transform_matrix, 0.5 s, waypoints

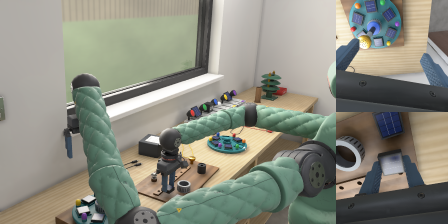R 576 357 50, 1 0 -100, -33 94 0, 39. L 546 715 309, 0 0 -100, 0 100 0, 110. Base. Camera -465 1154 804, 76 -57 -31, -59 -81 4
right matrix: -0.945 -0.328 0.006 0.576 -0.328 0.945 0.001 0.357 -0.006 -0.001 -1.000 0.050; gripper: 0.039
left matrix: -1.000 -0.002 -0.002 0.546 -0.002 1.000 0.000 0.715 0.002 0.000 -1.000 0.309; gripper: 0.110
base: 0.000 0.000 0.000

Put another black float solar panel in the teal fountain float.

right matrix: -0.945 -0.328 0.007 0.604 -0.328 0.945 0.001 0.262 -0.007 -0.001 -1.000 0.117; gripper: 0.033
left matrix: -1.000 -0.002 -0.001 0.546 -0.002 1.000 0.001 0.714 0.001 0.001 -1.000 0.310
